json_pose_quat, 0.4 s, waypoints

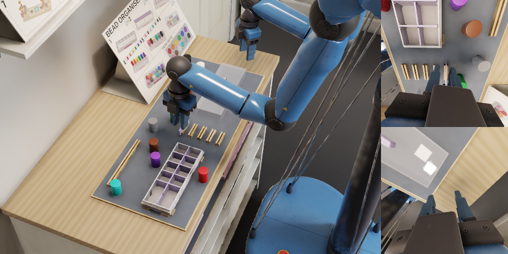R 404 -216 81, 0 0 -100, 70 -71 0, 46. L 482 199 79, 0 0 -100, 98 -18 0, 22. Base. Camera -40 1305 1344, 28 -63 -72, -92 -40 -1
{"right": {"position": [0.404, -0.216, 0.081], "rotation": [0.001, 0.925, 0.381, -0.002], "gripper": 0.046}, "left": {"position": [0.482, 0.199, 0.079], "rotation": [0.001, -0.767, -0.642, 0.000], "gripper": 0.022}, "base": [0.000, 0.000, 0.000]}

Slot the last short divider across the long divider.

{"right": {"position": [0.404, -0.215, 0.081]}, "left": {"position": [0.486, 0.179, 0.067], "rotation": [0.000, -0.709, -0.705, -0.001]}}
